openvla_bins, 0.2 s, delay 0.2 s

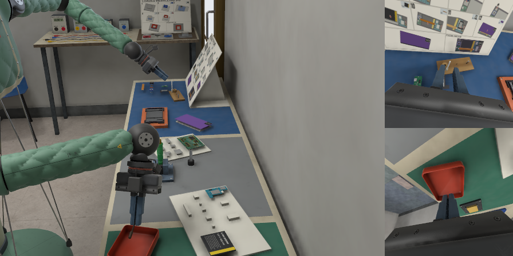R -145 238 1083, -8 100 -6, 98 6 -17, 3. L -138 -258 2138, 77 62 16, -14 41 -90, 20. Base. Camera 743, -2 -91 -42

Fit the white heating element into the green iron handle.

127 144 135 128 128 128 1 138 136 130 128 128 128 46 128 128 128
